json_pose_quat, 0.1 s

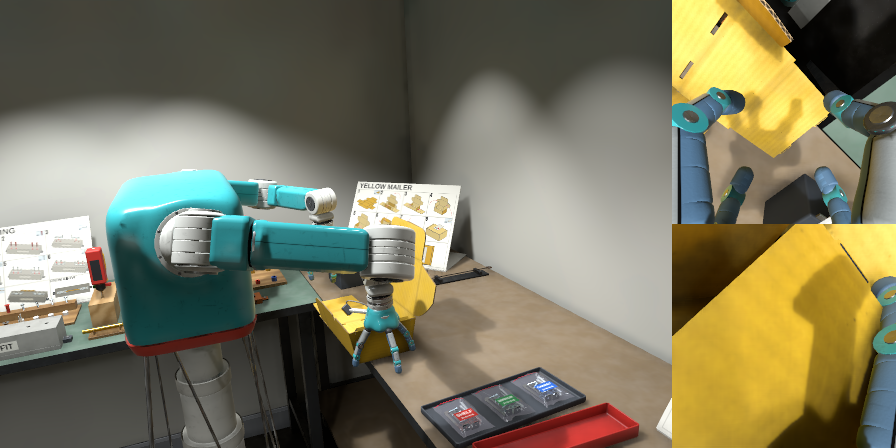R 415 -98 834, 2 0 -100, 100 5 2, 126, tips 0 -73 123, 81 0 118, 0 73 123, -73 0 123. L 378 232 935, 0 0 -100, -100 -4 0, 80, tips 0 47 123, 47 0 123, 0 -46 123, -46 0 123. Base. Camera 27 -1158 1461, 26 93 -26, 95 -29 -8
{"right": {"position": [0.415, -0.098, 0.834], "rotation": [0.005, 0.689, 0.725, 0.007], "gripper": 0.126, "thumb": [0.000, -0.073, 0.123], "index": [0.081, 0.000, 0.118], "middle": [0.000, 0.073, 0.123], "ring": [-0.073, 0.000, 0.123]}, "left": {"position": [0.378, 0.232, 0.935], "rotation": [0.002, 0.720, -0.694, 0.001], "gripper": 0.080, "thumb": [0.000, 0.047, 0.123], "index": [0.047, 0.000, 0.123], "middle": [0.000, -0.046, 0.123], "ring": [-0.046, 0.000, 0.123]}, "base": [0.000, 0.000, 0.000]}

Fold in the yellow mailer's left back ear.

{"right": {"position": [0.415, -0.108, 0.817], "rotation": [0.026, 0.688, 0.725, -0.025], "gripper": 0.118, "index": [0.033, 0.000, 0.130], "middle": [0.000, 0.069, 0.125]}, "left": {"position": [0.402, 0.272, 0.915], "rotation": [0.001, 0.720, -0.694, -0.001], "middle": [0.000, -0.047, 0.123], "ring": [-0.047, 0.000, 0.123]}}
